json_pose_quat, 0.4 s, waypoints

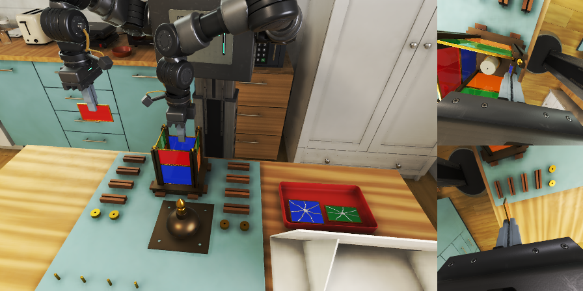R 459 -232 247, 0 0 -100, 100 9 0, 2. L 406 -2 133, 0 0 -100, -100 -9 0, 2. Base. Camera 1005 224 610, -77 -14 -63, -19 98 1
{"right": {"position": [0.459, -0.232, 0.247], "rotation": [0.000, -0.674, -0.739, 0.000], "gripper": 0.002}, "left": {"position": [0.406, -0.002, 0.133], "rotation": [0.001, 0.740, -0.673, -0.001], "gripper": 0.002}, "base": [0.000, 0.000, 0.000]}

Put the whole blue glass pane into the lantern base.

{"right": {"gripper": 0.000}, "left": {"position": [0.407, -0.002, 0.110], "gripper": 0.022}}
